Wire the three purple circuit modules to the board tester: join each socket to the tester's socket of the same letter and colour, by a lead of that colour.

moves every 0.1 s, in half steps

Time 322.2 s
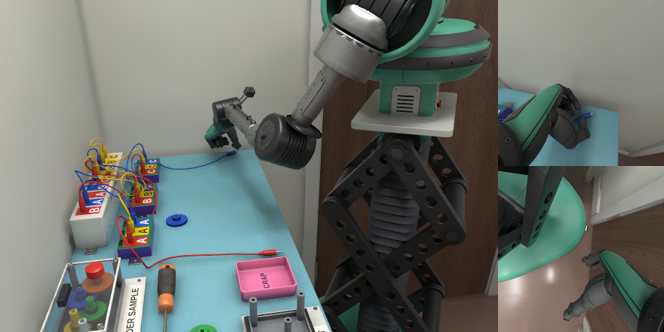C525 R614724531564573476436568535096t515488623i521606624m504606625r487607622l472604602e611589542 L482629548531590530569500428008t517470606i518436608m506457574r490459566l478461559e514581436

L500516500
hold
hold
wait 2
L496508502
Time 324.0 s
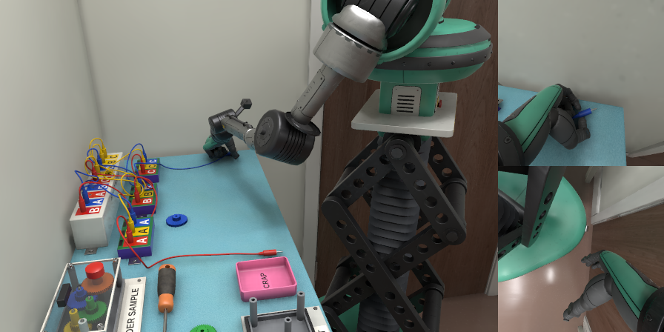C525 R614724530564573476436568535096t515488623i521606624m504606625r487607622l472604602e611589542 L480637549533589530567500426008t518470606i518436608m506457574r490459566l478461559e514580439

Lt500495500i501505500
hold
hold
Li500505500
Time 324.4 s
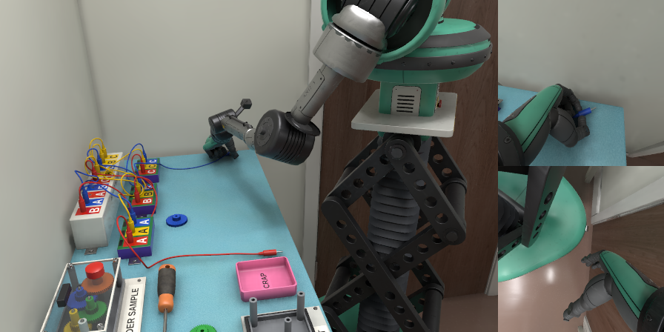C525 R614724530564573476436568535096t515488623i521606624m504606625r487607622l472604602e611589542 L480637549533589530567500426002t518465606i519441608m506457574r490459566l478461559e514580439

Lt499503500i499500500
Lt500500499i500502499m500500499
Lt500497498i501504498m500500497r500500497l501500497
Lt501495498i501505498
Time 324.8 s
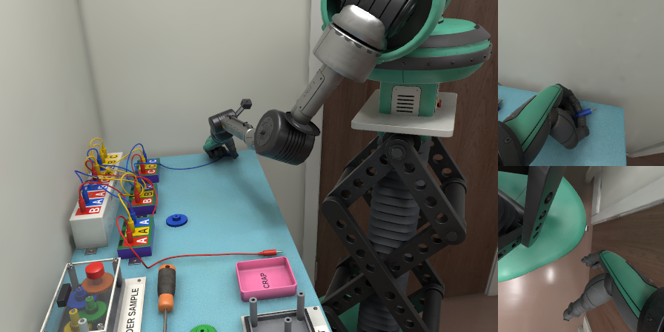C525 R614724531564573476436568535096t515488623i521606624m504606625r487607622l472604602e611589542 L480638549533589530567500426001t518466605i519442607m506457573r490459565l478461558e514580439

Lm500500497r500500497
Lt500494498i501506498m500500497r500500497l501499498
Lm500500497l501499498
Lt500494498m500500497r500500497l500500498
